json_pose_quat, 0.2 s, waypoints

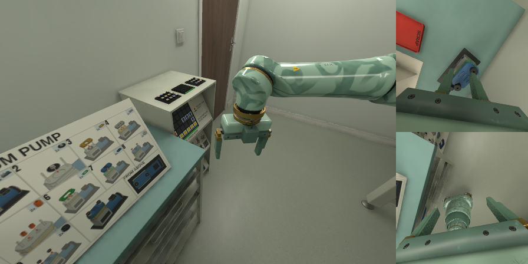R 448 -157 1024, 0 0 -100, 0 -100 0, 110. L 373 679 1050, 0 -1 -100, 45 89 -1, 37. Base. Head -6 40. Camera 167 -9 1343, 77 -8 -64, -11 -99 0
{"right": {"position": [0.448, -0.157, 1.024], "rotation": [0.000, 1.000, 0.000, -0.001], "gripper": 0.110}, "left": {"position": [0.373, 0.679, 1.050], "rotation": [0.001, -0.234, -0.972, 0.003], "gripper": 0.037}, "base": [0.000, 0.000, 0.000], "head": [-0.109, 0.689]}

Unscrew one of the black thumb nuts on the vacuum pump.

{"left": {"position": [0.380, 0.690, 1.046], "rotation": [0.002, -0.438, -0.899, 0.003], "gripper": 0.036}}
